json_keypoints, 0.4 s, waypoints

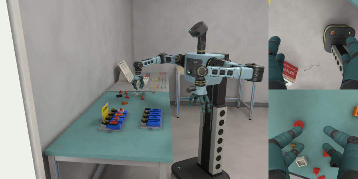R 402 -459 132, 1 0 -100, 100 5 1, 36, tips 18 -26 131, 19 26 131, -19 26 131, -19 -26 131. L 373 399 199, 0 0 -100, 0 -100 0, 112, tips 19 66 131, 19 -66 131, -19 -66 131, -19 66 131. Base. Camera 1151 1347 621, -35 -90 -25, -93 37 -3
{"right": {"points": [401.3, -459.0, 251.9, 374.3, -460.8, 131.6, 430.4, -457.7, 132.1], "thumb": [18.4, -26.5, 131.2], "index": [18.6, 26.0, 131.3], "middle": [-18.6, 26.0, 130.8], "ring": [-18.6, -26.1, 131.1]}, "left": {"points": [373.0, 398.9, 319.1, 372.8, 333.1, 199.1, 372.7, 464.8, 199.2], "thumb": [18.6, 66.1, 131.0], "index": [18.6, -66.1, 131.0], "middle": [-18.6, -66.1, 131.0], "ring": [-18.6, 66.1, 131.0]}, "base": [0.0, 0.0, 0.000]}

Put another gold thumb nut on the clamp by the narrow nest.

{"right": {"points": [359.2, -561.1, 267.4, 332.5, -576.9, 148.1, 386.0, -559.2, 147.1], "index": [18.6, 25.8, 130.5], "middle": [-18.6, 26.1, 130.7], "ring": [-18.6, -26.0, 131.0]}, "base": [0.0, 0.2, 0.000]}
